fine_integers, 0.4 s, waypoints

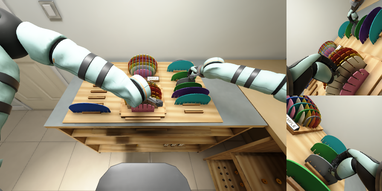R 625 -290 927, 12 0 -99, 99 1 12, 0, tips 15 36 102, 19 45 103, 5 45 102. L 436 1 981, 8 1 -100, -99 12 -8, 0, tips 15 -37 102, 19 -47 104, 4 -46 101. Base. Head 0 45. Camera 136 -1 1370, 62 0 -78, 0 -100 0
62485,-28958,92700,21507,21712,1337,0,1457,3566,10164,1861,4525,10281,474,4526,10201,43648,108,98112,-20397,22977,-675,0,1501,-3701,10173,1902,-4685,10352,407,-4562,10145,0,0,0,6,7768

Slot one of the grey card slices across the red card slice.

62496,-28953,92696,21515,21704,1336,0,1542,4747,9632,1746,3768,9905,425,3855,9793,43761,186,97546,-20377,22962,-612,0,1617,-5046,9483,1792,-3931,10037,412,-4098,9904,10,0,0,-7,7756
